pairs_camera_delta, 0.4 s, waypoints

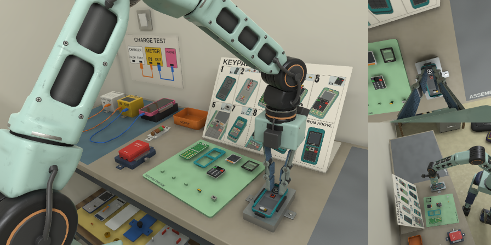R 227 150 672, 10 90 43, 78 20 -60, 18. Camera 493, -9 -90 -43

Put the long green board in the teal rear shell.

position x=-26 y=-32 z=+17 rotation rx=+0.1 ry=+0.6 rz=+0.5 grip=+34
